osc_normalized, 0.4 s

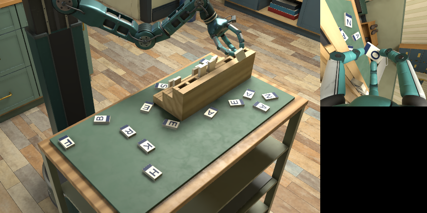R 574 452 1073, 88 2 -47, 37 -62 69, 38, tips 0 -34 152, 22 12 155, -20 12 154. Base. Camera 1337 -547 1776, -60 49 -63, 63 78 0

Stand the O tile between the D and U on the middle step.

[-0.577, 0.168, -0.117, -0.600, -0.251, 0.330, 0.68, 0.000, 0.000, 0.000, 0.000, 0.000, 0.000, 0.000, 0.000, 0.000, 0.000, 0.000, 0.000]
